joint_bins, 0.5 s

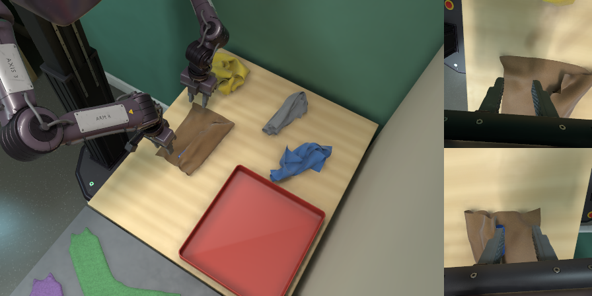R joints 58 32 -112 96 -42 -33 53, 344 -85 867, 10 10 -99, -99 0 -10, 40. L joints 6 31 -41 92 -61 -54 17, 332 125 862, 1 -11 -99, 100 9 0, 40. Torso joints 947. Base. Camera 799 -510 1957, -24 42 -88, 85 53 2

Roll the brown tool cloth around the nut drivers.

123 119 130 111 121 140 128 85 131 127 121 120 135 127 118 85 128 128 128 128
